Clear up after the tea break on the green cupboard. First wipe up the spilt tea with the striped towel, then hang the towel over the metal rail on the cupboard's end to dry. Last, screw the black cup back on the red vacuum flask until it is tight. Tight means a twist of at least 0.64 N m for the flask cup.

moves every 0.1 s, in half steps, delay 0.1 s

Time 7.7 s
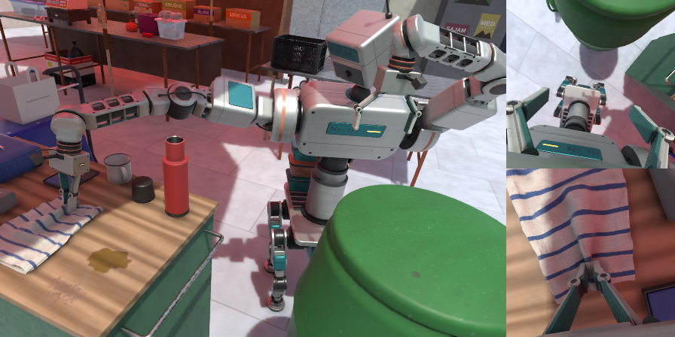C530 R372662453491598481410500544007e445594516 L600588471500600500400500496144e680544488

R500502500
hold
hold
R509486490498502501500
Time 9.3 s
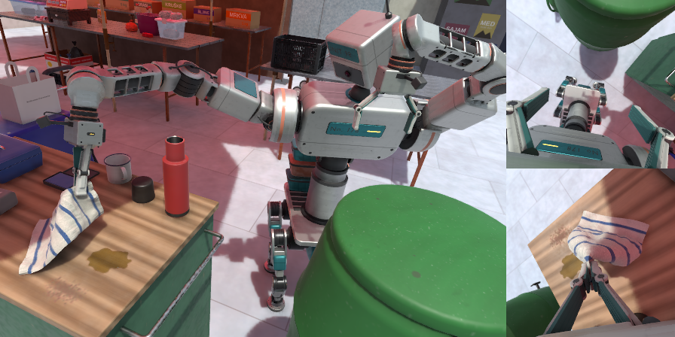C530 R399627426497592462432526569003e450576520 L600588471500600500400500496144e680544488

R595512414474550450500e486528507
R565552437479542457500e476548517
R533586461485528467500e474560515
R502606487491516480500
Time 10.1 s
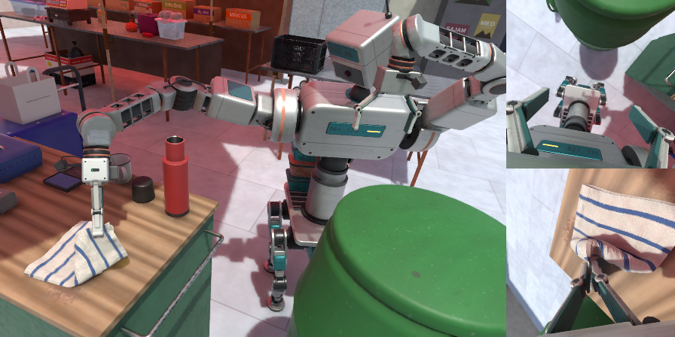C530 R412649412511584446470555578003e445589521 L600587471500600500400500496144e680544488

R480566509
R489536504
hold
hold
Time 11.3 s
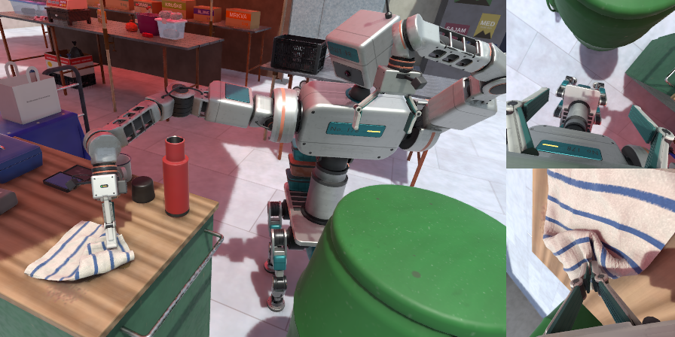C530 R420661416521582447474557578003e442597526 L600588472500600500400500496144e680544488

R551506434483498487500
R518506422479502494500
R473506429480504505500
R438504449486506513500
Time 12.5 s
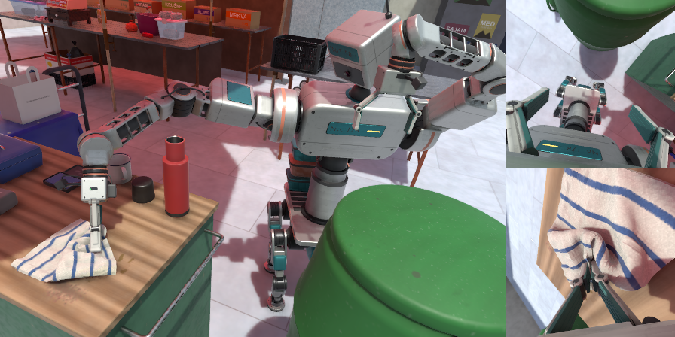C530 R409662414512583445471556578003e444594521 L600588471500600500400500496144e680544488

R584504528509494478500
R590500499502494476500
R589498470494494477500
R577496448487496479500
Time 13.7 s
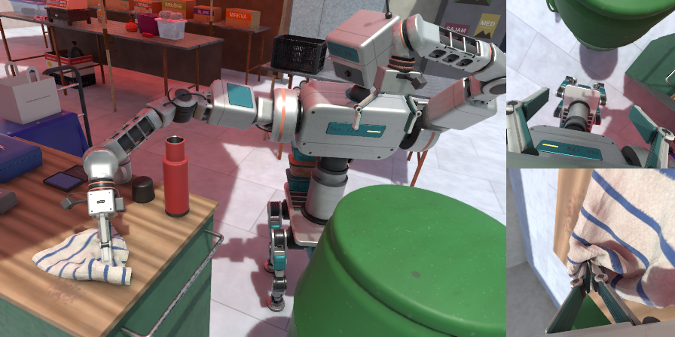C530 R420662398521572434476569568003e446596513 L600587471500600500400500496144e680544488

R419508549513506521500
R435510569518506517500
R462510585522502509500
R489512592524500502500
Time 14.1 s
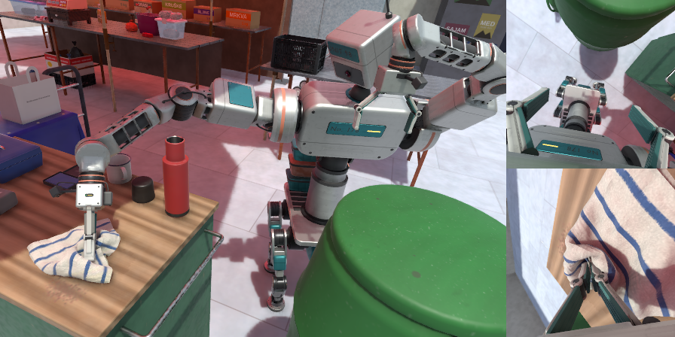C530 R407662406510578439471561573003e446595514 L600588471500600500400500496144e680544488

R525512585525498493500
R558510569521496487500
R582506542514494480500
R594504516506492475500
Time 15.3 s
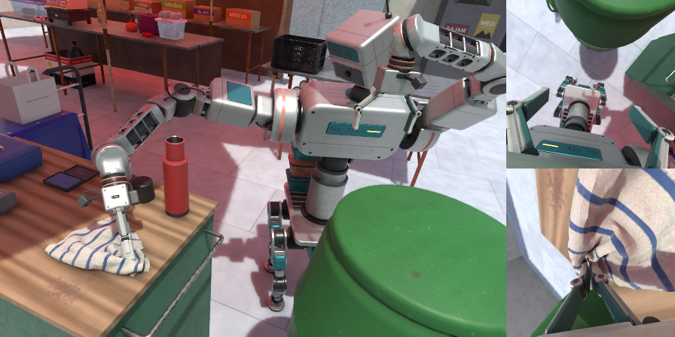C530 R433661404532573440480567571003e444594520 L600587472500600500400500496144e680544488

hold
hold
hold
R502486506502502499500
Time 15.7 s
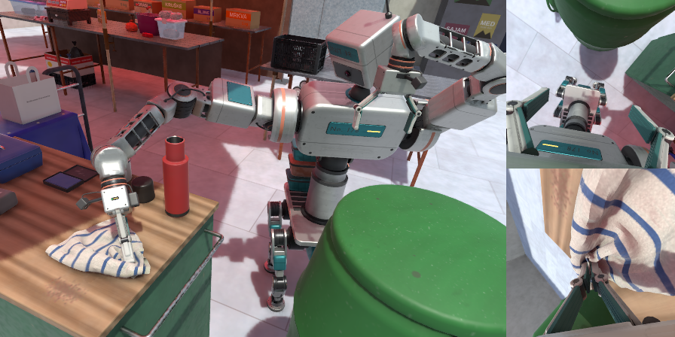C530 R434660403533572439480569570003e445594518 L600587472500600500400500496144e680544488

R502466512504506499500
R506440519509508497500
R509420526514510497500
R512398534518512496500
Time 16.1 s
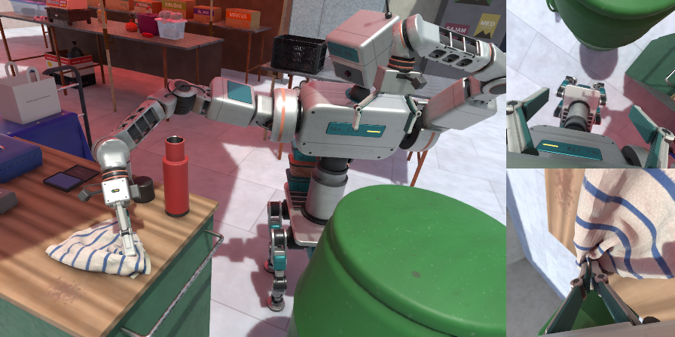C530 R434654405532573440484567573003e444592521 L600587472500600500400500496144e680544488

R512382542522516497500
R514370546522518497500
R516366545524520496500
R523366543527522497500
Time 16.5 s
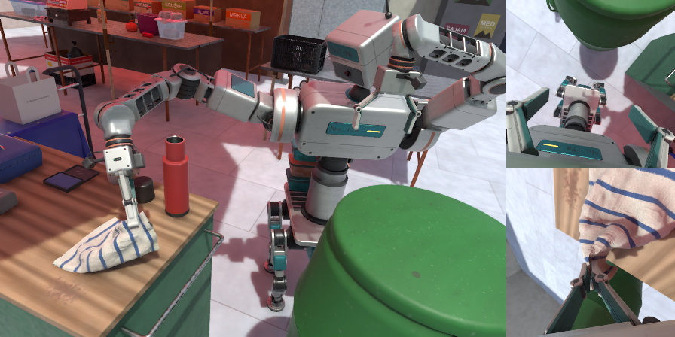C530 R436633412527579446492558581003e446580526 L600587472500600500400500496144e680544488

R535368534531524498500
R554378522534526499500
R571392510536528500500
R588414491539530502500e595412432
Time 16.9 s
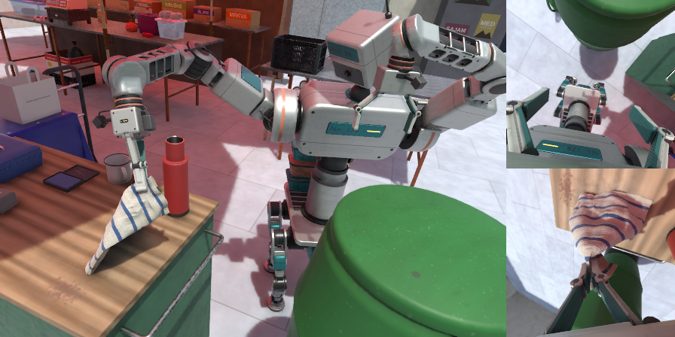C530 R443611417521588457506543590003e456562526 L600587472500600500400500496144e680544488

R600434478540532505500e592436418
R608454465539532508500e584462406
R609468460537532509500e578484401
R602480459532528508500e573498403
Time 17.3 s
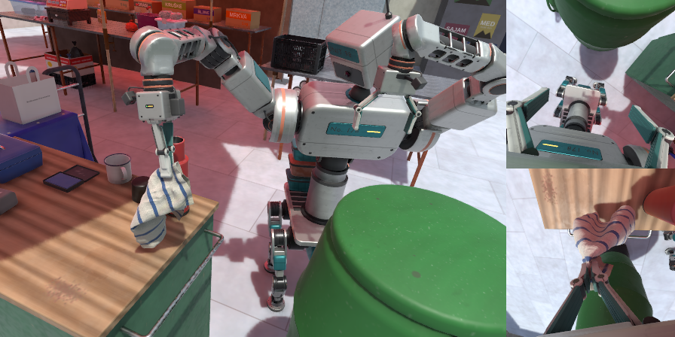C530 R460599413511596476523521595003e471549513 L600588471500600500400500496144e680544488

R591488463528524507500e568508409
R570494470519518506500e547514429
R550496479514514504500e527522450
R526498489507508502500
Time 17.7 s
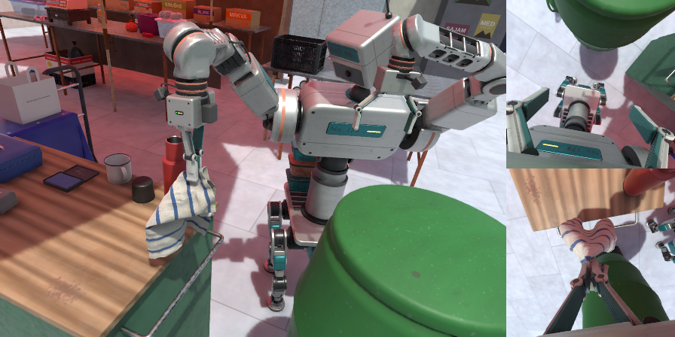C530 R475597407504599490536508593003e483549497 L600588471500600500400500496144e680544488

hold
hold
hold
hold
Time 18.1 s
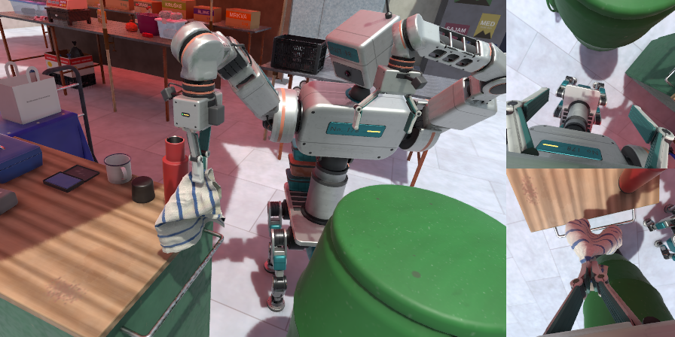C530 R478597406503600492538506592003e485551493 L600587472500600500400500496144e680544488

hold
R500500500
hold
R500500500
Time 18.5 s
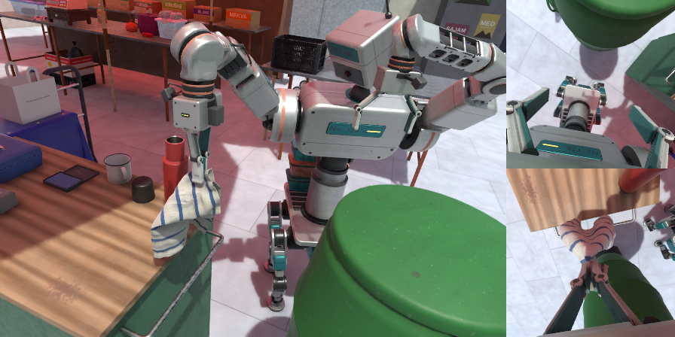C530 R477597406503600492538506592003e485551493 L600588471500600500400500496144e680544488

hold
hold
hold
hold
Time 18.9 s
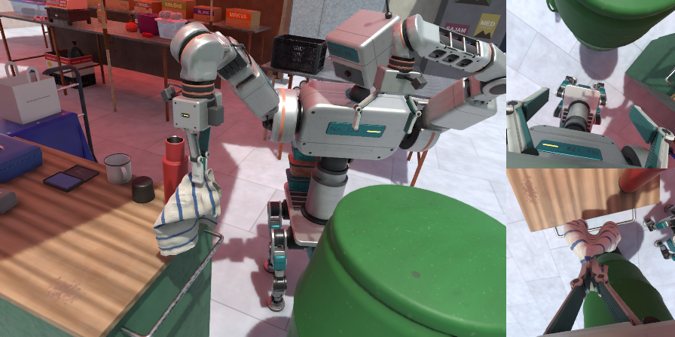C530 R477597406503600492538506592003e485551493 L600588471500600500400500496144e680544488

hold
hold
hold
hold
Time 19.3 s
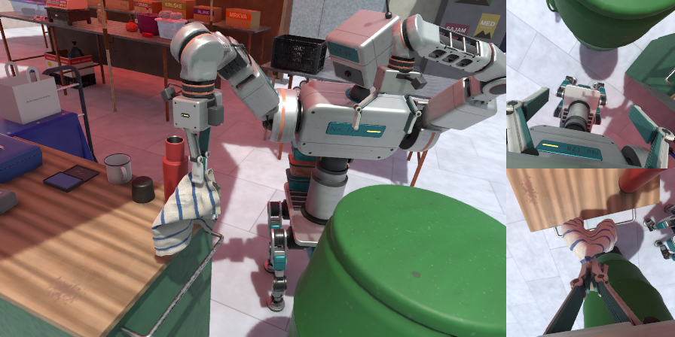C530 R477597406503600492538506592003e485551493 L600588471500600500400500496144e680544488

hold
hold
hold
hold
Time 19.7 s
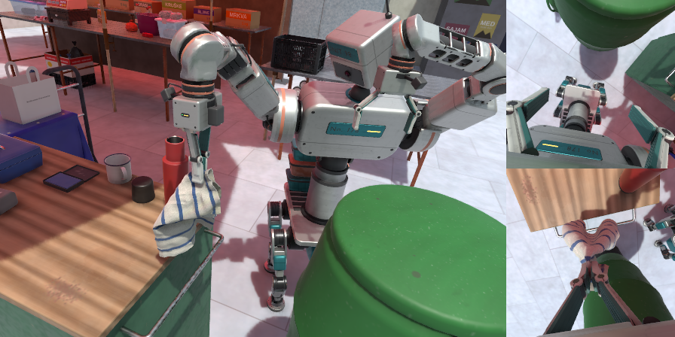C530 R477597406503600492538506592003e485551493 L600588471500600500400500496144e680544488

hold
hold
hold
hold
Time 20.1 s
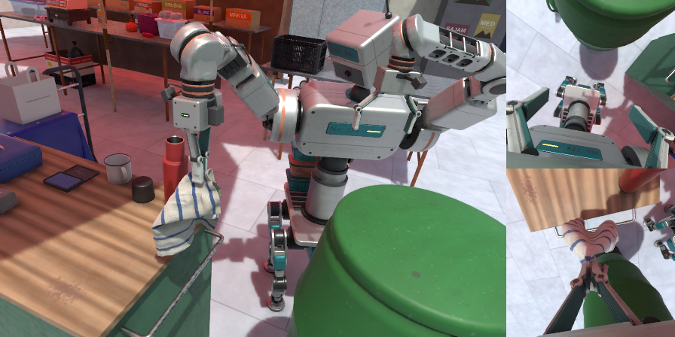C530 R477597406503600492538506592003e485551493 L600588471500600500400500496144e680544488

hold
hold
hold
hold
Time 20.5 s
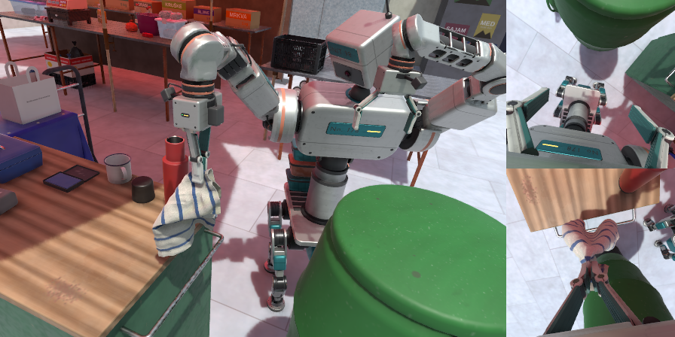C530 R477597406503600492538506592003e485551493 L600588471500600500400500496144e680544488

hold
R504522499501492502500e487510500
R506546498503484501500e472524499
R509576497503474503500e457538498
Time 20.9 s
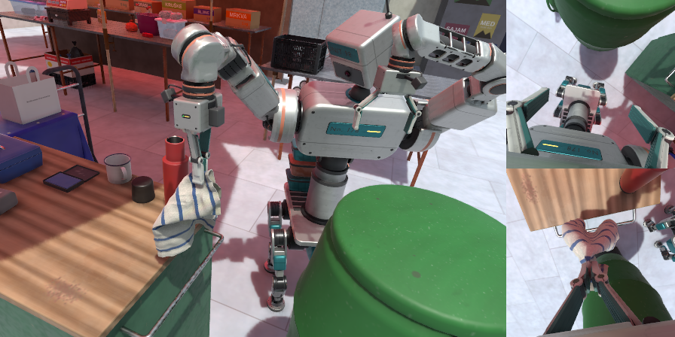C530 R478599406503600492536506593003e484551493 L600588472500600500400500496144e680544488

R508590497503470503500e455540498
R495596504503468503500e454542503
R478596510503472503500e456540507
R461594516503480501500e453540510
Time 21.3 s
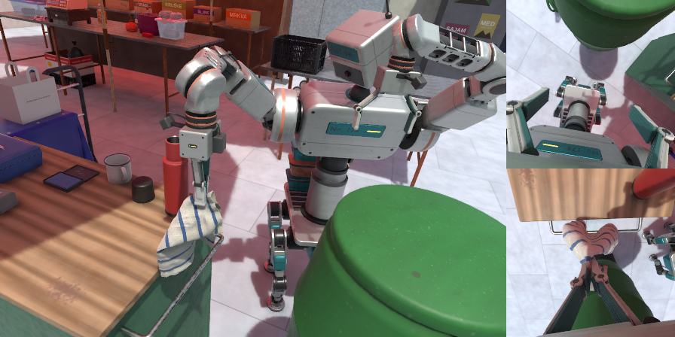C530 R478614406502600495518505598003e477558493 L600588472500600500400500496144e680544488

R451592519503490501500e454538514
R462596517503500501500e458540512
R477606512503506501500
R489616504503510501500
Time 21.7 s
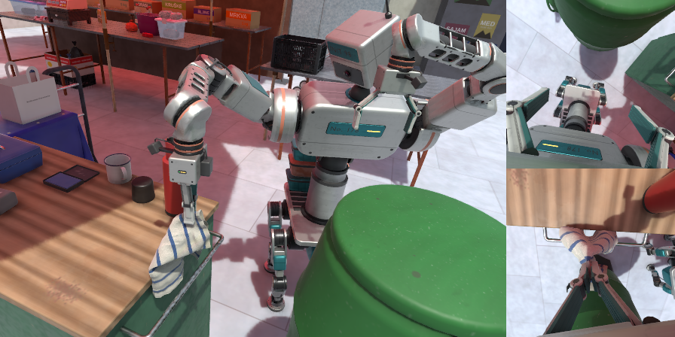C530 R471631409501600497513503599003e469565495 L600587472500600500400500496144e680544488

R492618503502512499500
R494616502502514499500
R501614502502514499500
R519608494503516501500e499544473 Le500500500
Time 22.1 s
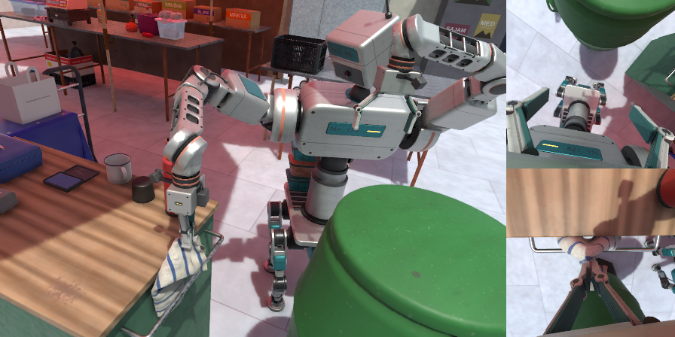C530 R470652410501600498520501598003e465573494 L600587472500600500400500496144e680544488

R537598485503520503500e512538462
R554584477504520505500e526534451
R561574475504520505500
R555574477504516505500
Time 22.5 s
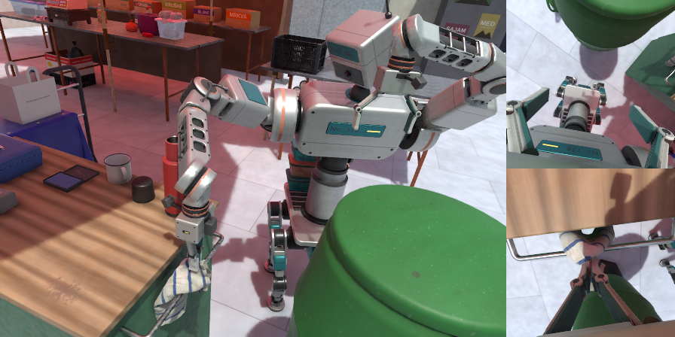C530 R476669407499600501531500595003e466580488 L600588472500600500400500496144e680544488

R546578480504514505500
R528580488504508505500
R511578496504504507500
R493574504504502507500
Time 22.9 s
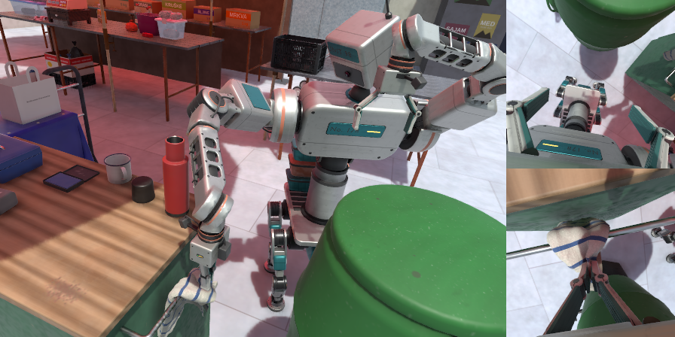C530 R484682404496600504538498592003e473585479 L600587472500600500400500496144e680544488

R482566508503500508500
R475554508503500508500
R475542508
R483528506503500503500
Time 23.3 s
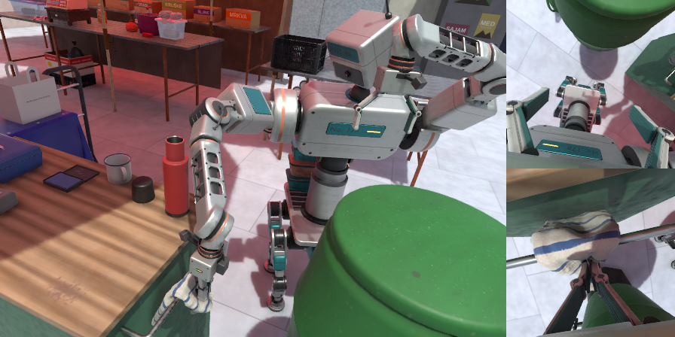C530 R481693405491599506539498592003e475590476 L600588472500600500400500496144e680544488

hold
hold
hold
hold
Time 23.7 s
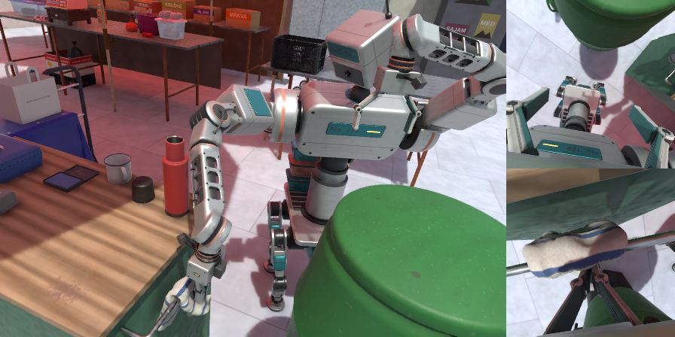C530 R479696405490599508539497592003e475592475 L600588471500600500400500496144e680544488

hold
hold
hold
hold
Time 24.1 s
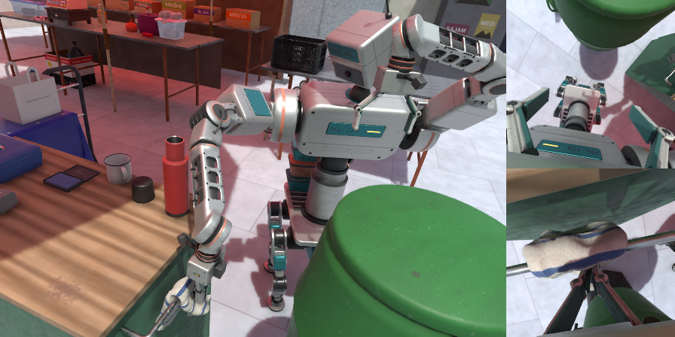C530 R479696406490599508539497592003e475592475 L600588471500600500400500496144e680544488

hold
hold
hold
R500500500500500500540
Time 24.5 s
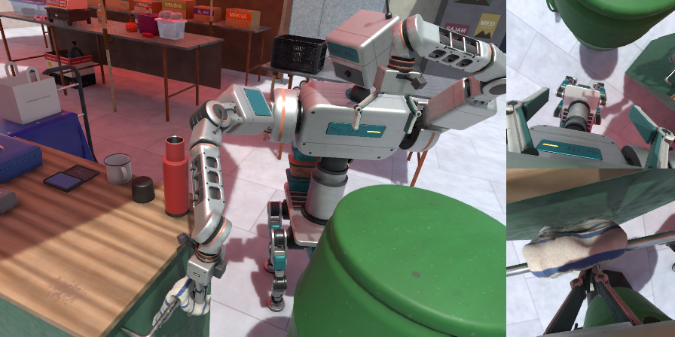C530 R479696406490599508539497592003e475592475 L600588471500600500400500496144e680544488

R500500500500500500540
R500500500500500500540
R500500500500500500540
R500500500500500500531
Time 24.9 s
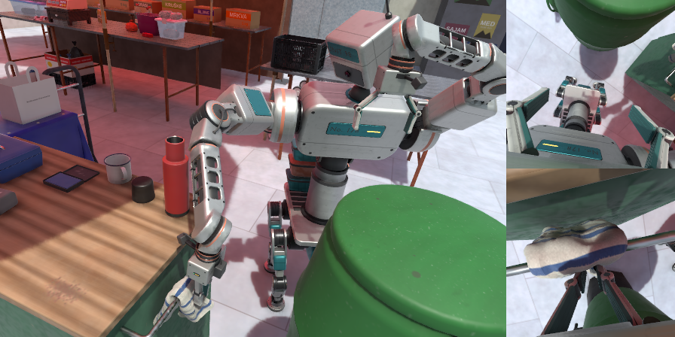C530 R479696406490599507539497592032e475592475 L600588471500600500400500496144e680544488

hold
hold
hold
hold
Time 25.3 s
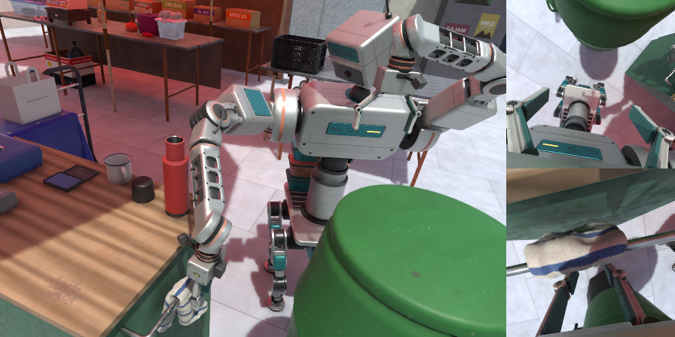C530 R479696406490599507539497592050e475592475 L600588471500600500400500496144e680544488

hold
hold
hold
hold
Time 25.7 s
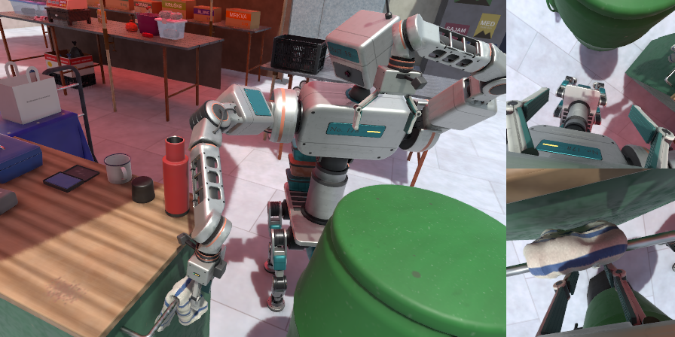C530 R479696406490599507539497592050e475592475 L600588471500600500400500496144e680544488

hold
hold
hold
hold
